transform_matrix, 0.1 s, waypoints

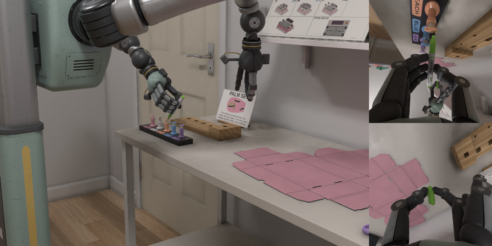R 574 -211 182, 6 9 -99, 49 86 10, 5, tips 0 -12 144, 23 89 140, 0 10 145, -23 78 145. L 461 53 120, 14 -75 -65, 98 19 0, 6, tips 0 13 144, 23 -11 146, 0 -11 146, -23 -10 146. Base. Camera -445 -1340 448, 55 80 -23, 83 -56 -1
right matrix: -0.868 0.493 0.056 0.574 0.497 0.864 0.087 -0.211 -0.005 0.103 -0.995 0.182; gripper: 0.005; thumb: 0.000 -0.012 0.144; index: 0.023 0.089 0.140; middle: 0.000 0.010 0.145; ring: -0.023 0.078 0.145
left matrix: -0.124 0.982 0.143 0.461 0.639 0.189 -0.746 0.053 -0.759 -0.001 -0.651 0.120; gripper: 0.006; thumb: 0.000 0.013 0.144; index: 0.023 -0.011 0.146; middle: 0.000 -0.011 0.146; ring: -0.023 -0.010 0.146
base: 0.000 0.000 0.000

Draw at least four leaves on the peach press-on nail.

right matrix: -0.869 0.491 0.055 0.574 0.494 0.864 0.095 -0.211 -0.001 0.110 -0.994 0.182; gripper: 0.000; thumb: 0.000 0.017 0.126; index: 0.023 0.090 0.139; middle: 0.000 -0.036 0.107
left matrix: -0.124 0.982 0.143 0.462 0.637 0.189 -0.747 0.051 -0.761 -0.001 -0.649 0.121; gripper: 0.000; thumb: 0.000 -0.017 0.127; index: 0.023 0.008 0.136; middle: 0.000 0.009 0.136; ring: -0.023 0.010 0.135
